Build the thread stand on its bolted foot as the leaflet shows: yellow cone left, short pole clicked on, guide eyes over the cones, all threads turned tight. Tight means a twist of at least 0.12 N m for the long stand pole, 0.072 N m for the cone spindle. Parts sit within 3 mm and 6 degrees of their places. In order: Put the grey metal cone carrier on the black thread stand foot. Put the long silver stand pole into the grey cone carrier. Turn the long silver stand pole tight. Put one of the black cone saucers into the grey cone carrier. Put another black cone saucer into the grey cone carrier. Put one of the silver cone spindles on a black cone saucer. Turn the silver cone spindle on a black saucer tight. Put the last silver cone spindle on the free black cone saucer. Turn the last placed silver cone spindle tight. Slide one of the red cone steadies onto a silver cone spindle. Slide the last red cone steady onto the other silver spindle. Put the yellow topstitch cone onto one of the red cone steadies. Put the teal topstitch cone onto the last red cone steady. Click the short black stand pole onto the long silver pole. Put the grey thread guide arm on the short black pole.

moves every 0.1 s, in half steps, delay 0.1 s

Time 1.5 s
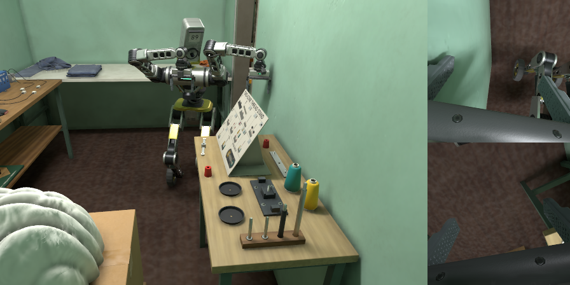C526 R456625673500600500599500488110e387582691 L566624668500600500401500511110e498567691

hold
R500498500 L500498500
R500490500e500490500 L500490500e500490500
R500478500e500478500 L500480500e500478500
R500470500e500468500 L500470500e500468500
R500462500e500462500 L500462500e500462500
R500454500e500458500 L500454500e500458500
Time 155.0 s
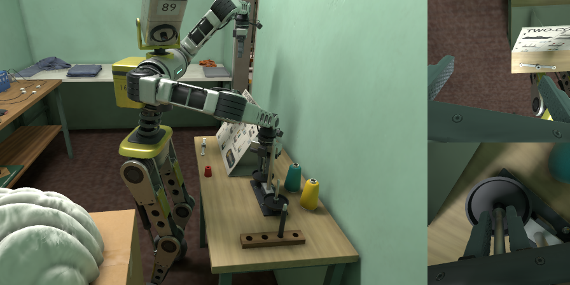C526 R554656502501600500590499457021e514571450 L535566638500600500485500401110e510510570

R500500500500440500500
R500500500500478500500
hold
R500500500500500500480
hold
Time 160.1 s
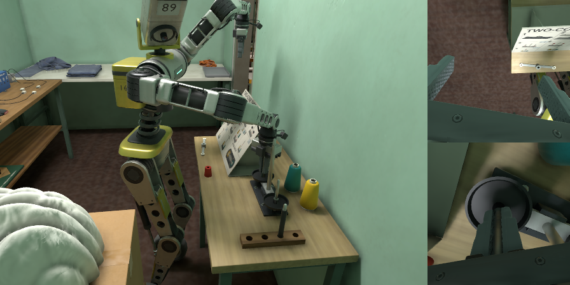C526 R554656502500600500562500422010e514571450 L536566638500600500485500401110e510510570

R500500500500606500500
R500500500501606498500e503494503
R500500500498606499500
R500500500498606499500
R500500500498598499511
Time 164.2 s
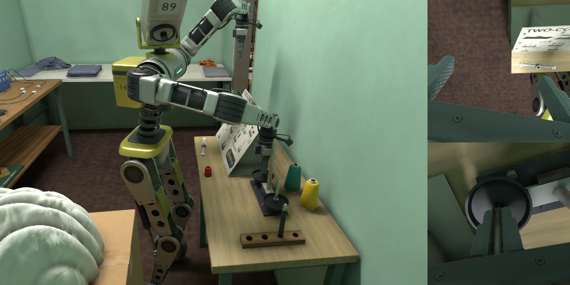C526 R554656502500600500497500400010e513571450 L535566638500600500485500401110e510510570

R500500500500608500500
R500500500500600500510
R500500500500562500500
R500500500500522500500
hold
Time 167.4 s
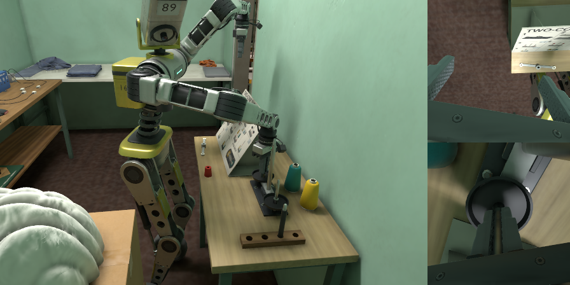C526 R554656502500600500428500431010e514570450 L535566638500600500485500401110e510510570

hold
hold
hold
R500498500
R500486500
R500470500
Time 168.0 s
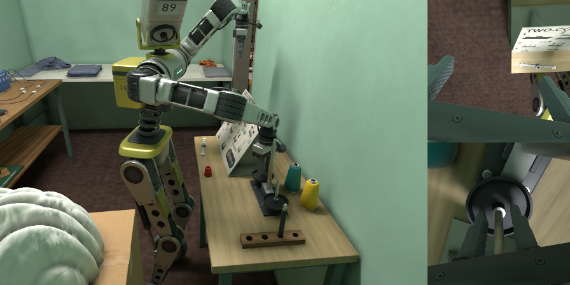C526 R554656502500600500428500431031e514570450 L535566638500600500485500401110e510510570

R500446500
R500426500
R500418500
R503414499
R513406495
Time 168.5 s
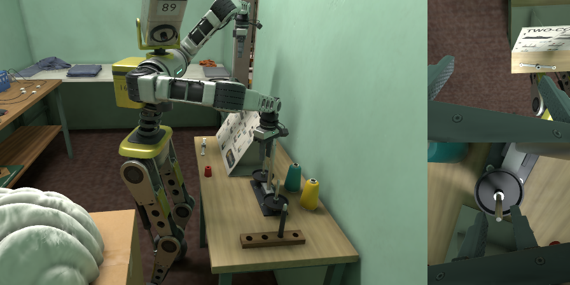C526 R554638502500600500428500431031e513562447 L535566638500600500485500401110e510510570

R522402490
R525402478
R521404466
R516410457
R511422455
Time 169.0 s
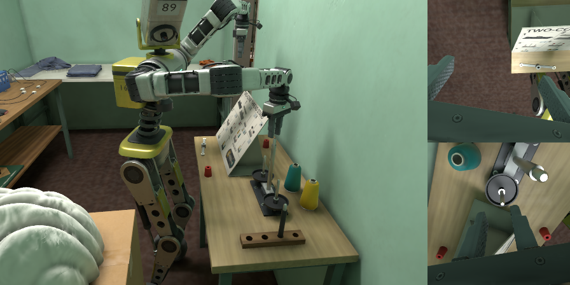C526 R559611496500600500428500431031e510550445 L535566638500600500485500401110e510510570

R503448462
R500472474
R501488487
hold
hold
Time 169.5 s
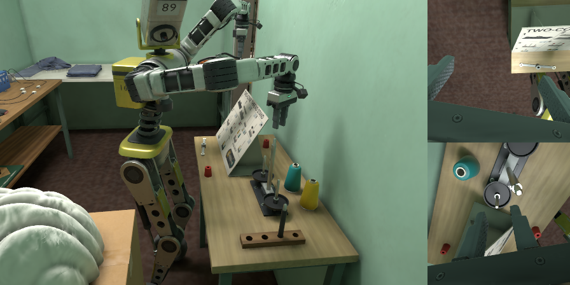C526 R560601489500600500428500431031e506545440 L535566638500600500485500401110e510510570

B500500501
B500500506
B500500516
R500500500 B500500528
R499500502 L498500504 B500500539
B500500549
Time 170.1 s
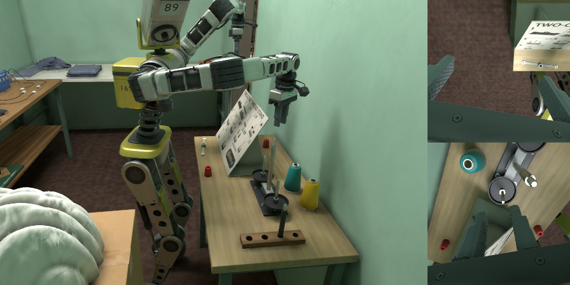C526 R563601496500600500432500427031e511545444 L529566643500600500491500400110e508510573

R501500503 B500500557
B500500565
B500500570
L497500500 B500500574
B500500577
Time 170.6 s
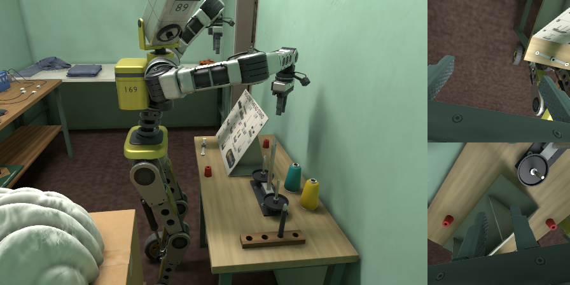C526 R568601527500600500451500413031e529545462 L500566661500600500515500401110e498510587

B500500577
B500500575
B500500572
R500500500 L500500500 B500500568
B500500561
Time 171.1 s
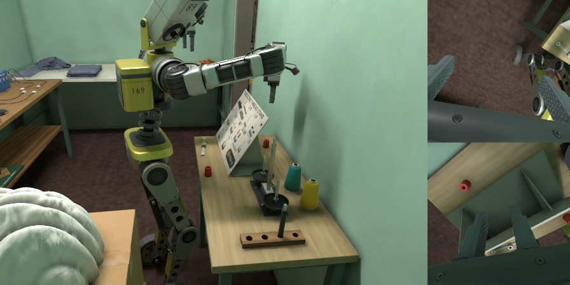C526 R565601563500600500478500402031e547545491 L462566673500600500543500410110e480510602

B500500553
L502500499 B500500543
R501500497 B500500533
B500500522
L502500499 B500500511
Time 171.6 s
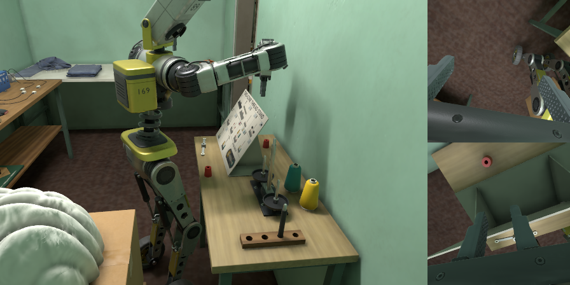C526 R559601584500600500495500400031e553545511 L438566675500600500558500418110e467510608

R501500497 L504500500
hold
hold
hold
hold
Re496488502
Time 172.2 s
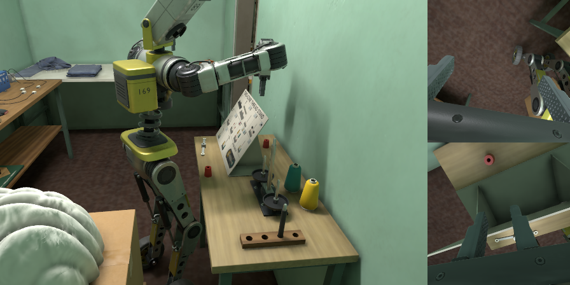C526 R558601585500600500496500400031e554545513 L437566675500600500558500419110e466510608

Re490470502
Re487462505
Re485460506
Re483460507
Re485470506
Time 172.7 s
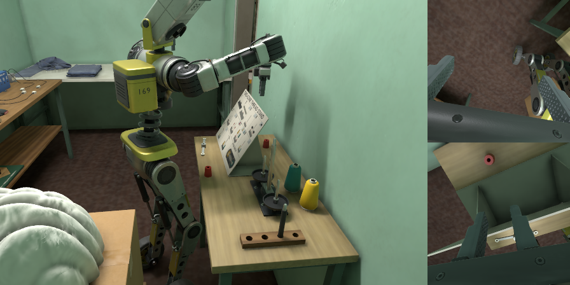C526 R558601585500600500496500400031e551537514 L437566675500600500558500419110e466510608

hold
hold
hold
hold
R503512503500504500500
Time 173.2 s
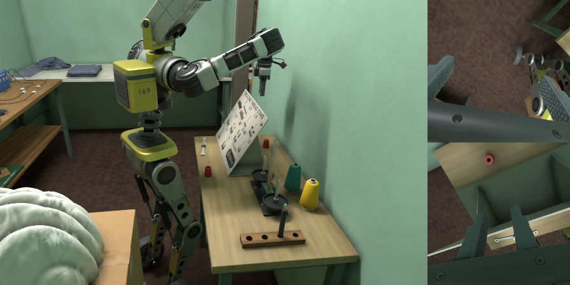C526 R558601585500600500496500400031e549534514 L437566675500600500558500419110e466510608

R509528505500510500500
R518552512500518500500
R527572517500526500526
R528588516500530500500
R527596513500532500500
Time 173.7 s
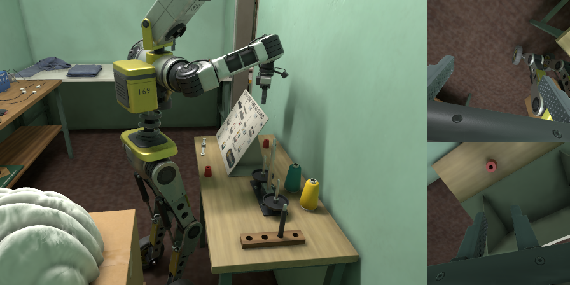C526 R563614588500600500480500402048e550539518 L437566675500600500558500419110e466510608

R523602508500534500500
R519602505500534500500
R518602501501534497500
R517600499501534497500
R514594498500530500500e499568513
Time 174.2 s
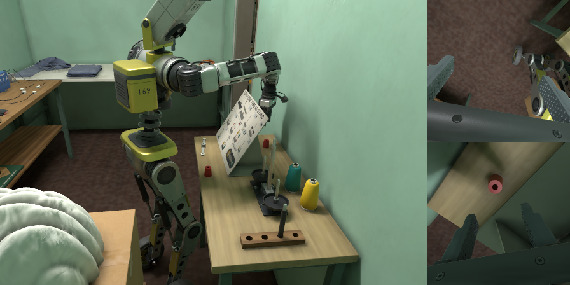C526 R569642589500600500450500413057e551555526 L437566675500600500558500419110e466510608

R514584497500524500500
R510562498
R506538500502504499500
R503516501
hold
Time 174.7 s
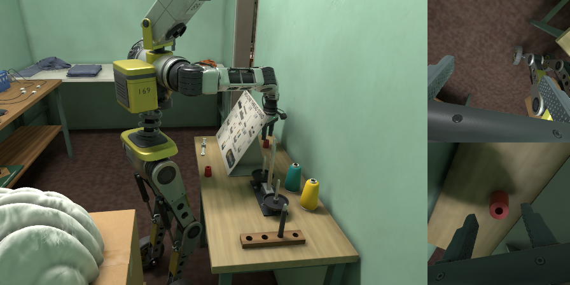C526 R571660589499600500438500422057e550569529 L437566675500600500558500419110e466510608

hold
R500500500
R500504500
R500518500
R499534498
R499542498
